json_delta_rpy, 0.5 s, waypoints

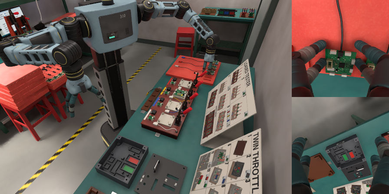R 417 -359 258, 0 0 -100, 0 100 0, 112, tips 19 -66 131, 19 66 131, -19 66 131, -19 -66 131. L 391 528 39, 3 -4 -100, -49 87 -5, 46, tips 19 31 131, 19 -31 131, -19 -33 131, -19 34 131. Base. Camera 981 -472 707, -62 46 -64, 62 78 -5

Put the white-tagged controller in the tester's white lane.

{"right": {"position": {"x": 0.2, "y": 0.3, "z": 0.0}}, "left": {"position": {"x": -8.8, "y": -21.4, "z": 62.6}, "rotation": {"roll": -0.5, "pitch": 0.3, "yaw": 0.6}, "grip": 0.42, "thumb": {"thumb_x": 0.0, "thumb_y": 0.3, "thumb_z": 0.0}, "index": {"index_x": 0.0, "index_y": -0.7, "index_z": 0.1}, "middle": {"middle_x": 0.0, "middle_y": 3.1, "middle_z": -0.1}, "ring": {"ring_x": 0.0, "ring_y": -6.3, "ring_z": -1.1}}}
